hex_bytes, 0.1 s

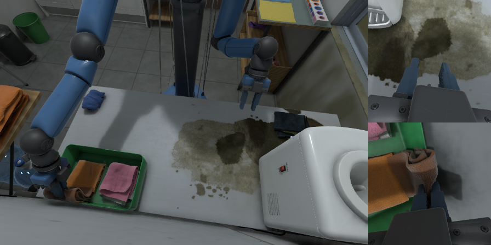R -417 649 57, -7 86 -51, -13 -51 -85, 10. L 276 588 380, -8 85 -53, -99 0 15, 36. Base. Camera 1540, 2 89 46, 100 -2 0

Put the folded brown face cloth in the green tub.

8017E57ED800800800F0B8008008008008008009CE800800800
